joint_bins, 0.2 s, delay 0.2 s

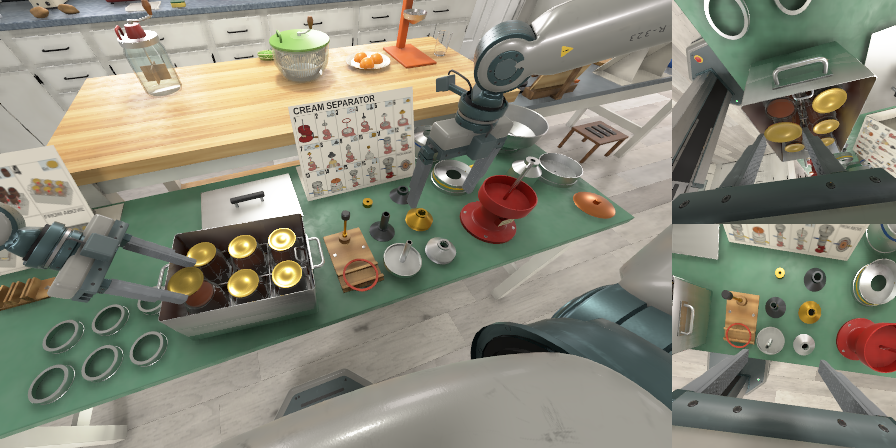R joints -26 124 21 133 -72 63 -127, 421 -363 260, 0 0 -100, 0 -100 0, 128. L joints 92 68 -103 127 -64 53 -55, 428 190 191, -13 -63 -77, 98 -20 0, 66. Torso joints 695. Base. Camera 125 -24 653, 58 -19 -79, -32 -95 0

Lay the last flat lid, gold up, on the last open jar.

128 128 128 128 128 128 128 255 118 126 125 124 124 121 121 111 128 128 128 128
